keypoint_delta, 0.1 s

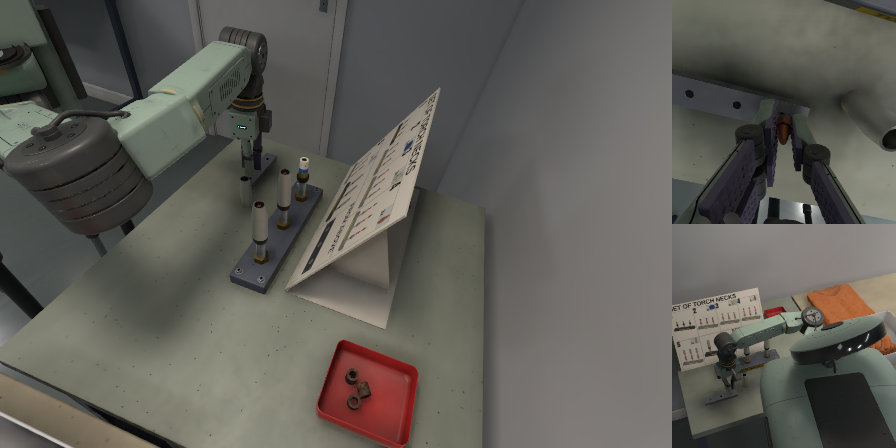R -133 471 623, 0 100 1, -8 1 -100, 10. Base. Camera 526, 10 71 70, 99 -14 0

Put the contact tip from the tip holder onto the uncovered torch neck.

R519464491499500489502500510 B500500500
